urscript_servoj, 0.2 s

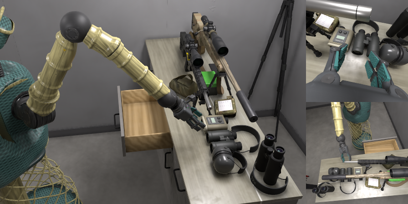R joints 168 24 -53 112 94 -9 -99, 524 -835 1127, 54 -44 -72, -72 -68 -13, 62. Torso joints 633. Camera -504 -1350 2076, 64 49 -59, 60 -80 -1
servoj([2.9358, 0.4212, -0.9203, 1.9571, 1.6338, -0.1488, -1.7240])
rq_move(113)
set_torso([0.633])

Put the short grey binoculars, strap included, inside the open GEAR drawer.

servoj([2.8147, 0.4226, -0.9381, 1.9061, 1.8055, -0.2440, -1.8184])
